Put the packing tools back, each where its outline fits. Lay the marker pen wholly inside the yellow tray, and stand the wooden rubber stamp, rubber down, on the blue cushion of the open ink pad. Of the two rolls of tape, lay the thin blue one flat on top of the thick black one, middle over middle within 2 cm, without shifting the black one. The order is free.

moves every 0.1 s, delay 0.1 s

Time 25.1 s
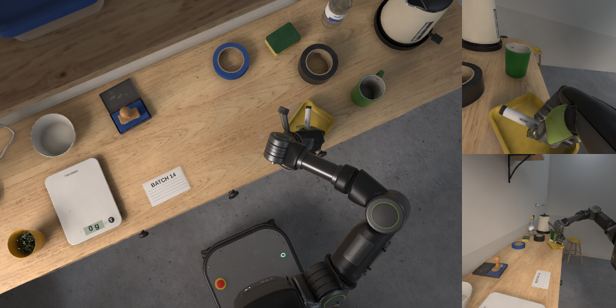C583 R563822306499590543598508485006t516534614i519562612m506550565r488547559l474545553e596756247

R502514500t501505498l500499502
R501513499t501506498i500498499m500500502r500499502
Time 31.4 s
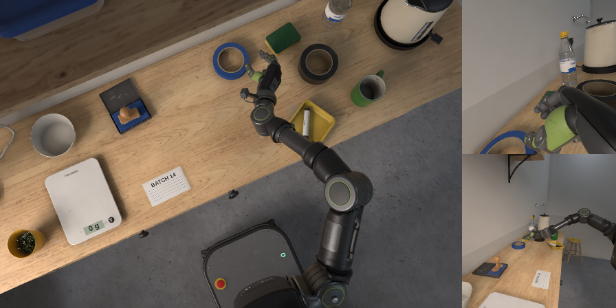C583 R524818357449555566577495564037t516523614i525576614m506577615r488546563l474544558e575762258

hold
hold
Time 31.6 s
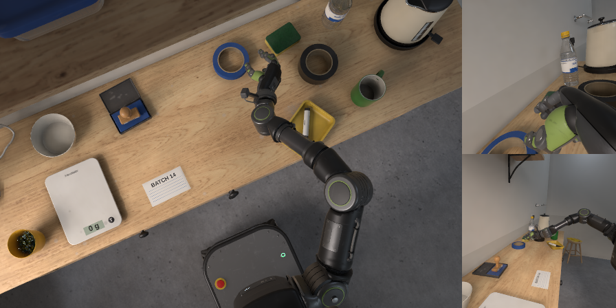C583 R525818357448555566576495564037t516523614i525576614m506577615r488546563l474544558e575763258

R495505505498500498500
R491511510496500496500
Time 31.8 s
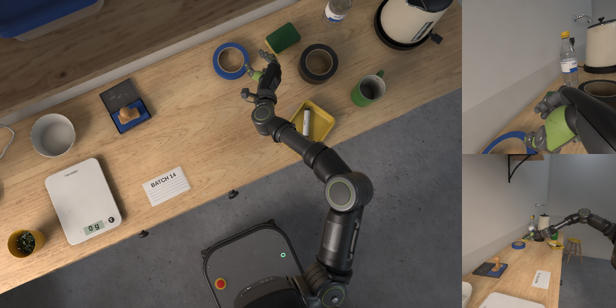C583 R525818357448555566576495564037t516523614i525576614m506577615r488546563l474544558e575763258

R487516514495500495500
R486517514495501495500
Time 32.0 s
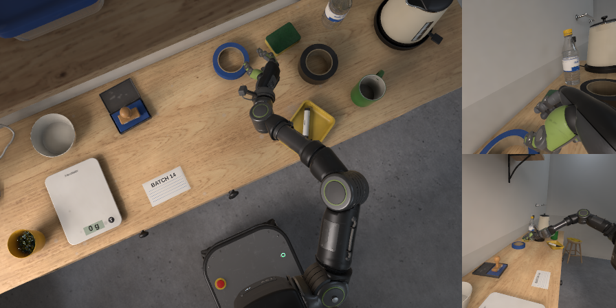C583 R523820359450558564576495564037t516523614i525576614m506577615r488546563l474544558e572764259

R487517514495501496500
R488515512496500497500
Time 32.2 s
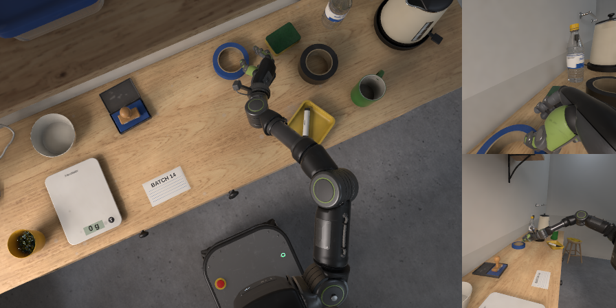C583 R520824362452562562576495564037t516523614i525576614m506577615r488546563l474544558e566767261

R490513511497500497500
R491510508498500498500
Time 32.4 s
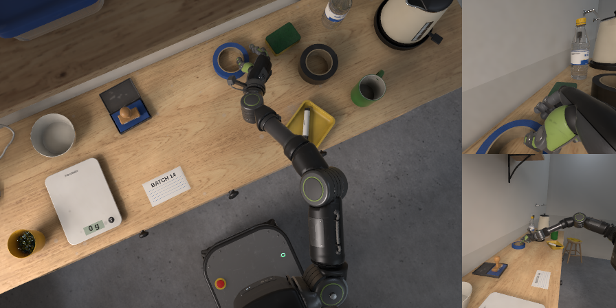C583 R518827365454565560576495564037t516523614i525576614m506577615r488546563l474544558e561771261

hold
R498501500500500499500
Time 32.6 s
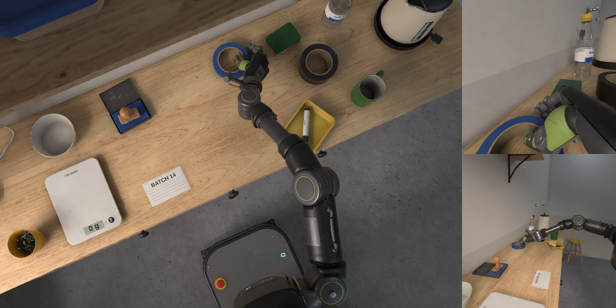C583 R516830367454567559576495564037t516523614i525576614m506577615r488546563l474544558e558775262

R500500499
hold
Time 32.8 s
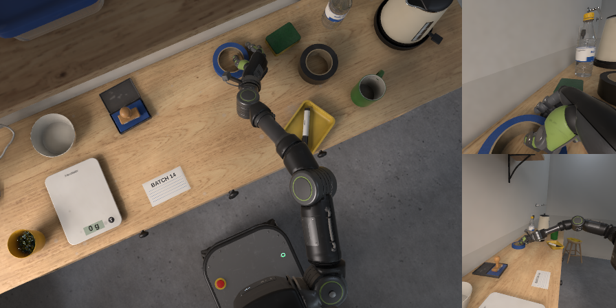C583 R516830367455567559576495565037t516523614i525576614m507577615r488546563l474544558e557776262

Rl500500501
Rt500508500i501494500m500494500
Rt500514500i501488499m500488500
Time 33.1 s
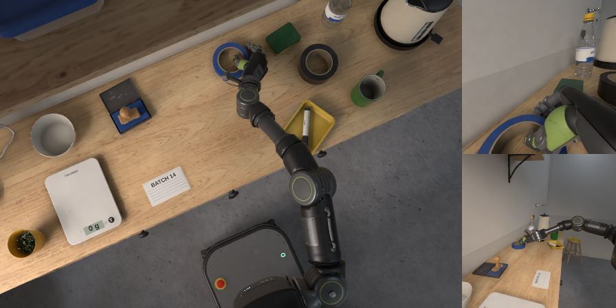C583 R516830367455567559576494564037t516523614i525576614m507577615r488546563l474544558e557776262

Rt500514500i500488499m500487500
Rt500507499i500496499m500492499
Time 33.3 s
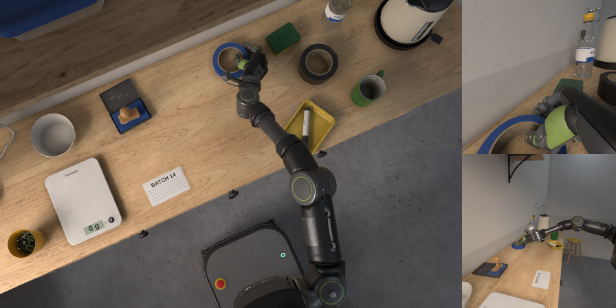C583 R516830367455567559576494564027t516529614i526570614m507573615r488546563l474544558e557776262

Rt501510497i499496499m499494498l500500499
Rt502519492i499492498m499492496r500500498l500500498
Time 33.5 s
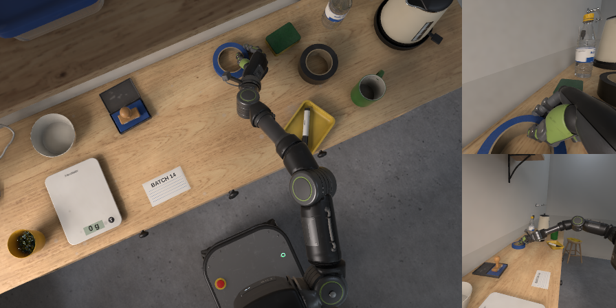C583 R516830367455567559576494564016t516534614i526565613m507568615r488546563l474544558e557776262

Rt504527488i498488497m499489496
Rt504527488i498488497m499491497r500500498l501500498
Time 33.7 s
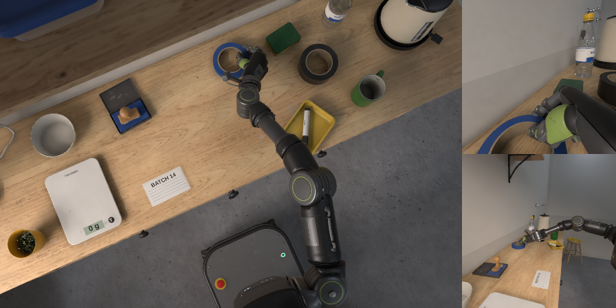C583 R516830367455567559576494564012t516536613i526564613m507564613r488546563l474544558e557776262

Ri498487496r500500498l501500498
Rr500500498
R499496499500501500500r500500498l500500498
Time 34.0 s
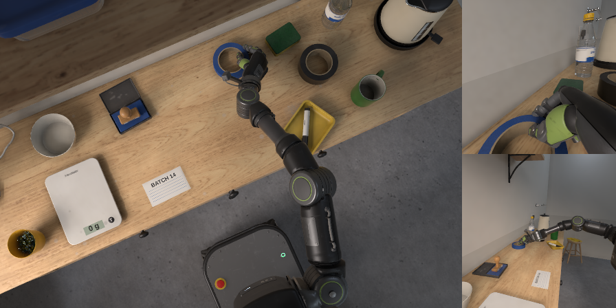C583 R516830367455567559576494564010t515537613i525563613m506563613r488547561l475544556e557776262

R499489499
R500477499500504500500t504522490i499489497m500493497r500500498l500500498
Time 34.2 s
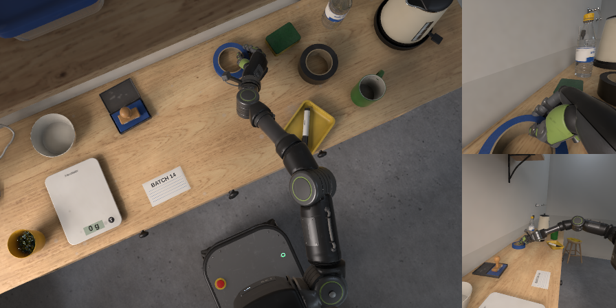C583 R516830367455567559577495564010t515537613i525564613m506563613r488547560l475544555e557776262

R502465497500509501500t504518493i499491498m500495498r500500498l500500498
R512462495500514501500t505520492m500494498r500500498
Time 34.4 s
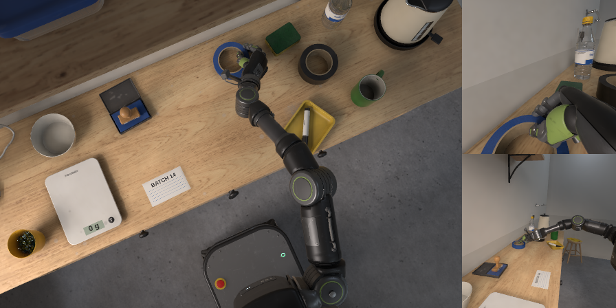C583 R516827367457567560578495563010t514537613i525563613m506564614r488547559l475544554e557774262

R529467491500517501500t505522491i498490497m500492497r500500498
R544477489500518501500t506524489i498489497m500491497r500500498l500501499
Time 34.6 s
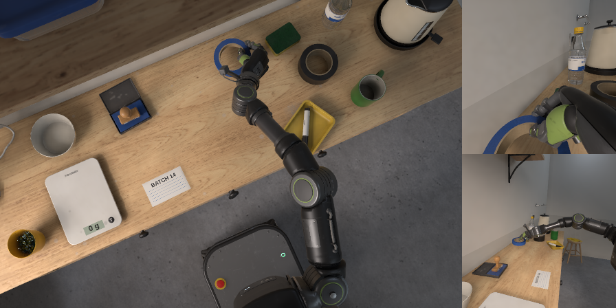C583 R518819367462567564583495555010t514537613i526563613m507564614r488546558l475544553e557770261

R552486488500518502500t506526488m499490496r500501498
R554491487500518502500
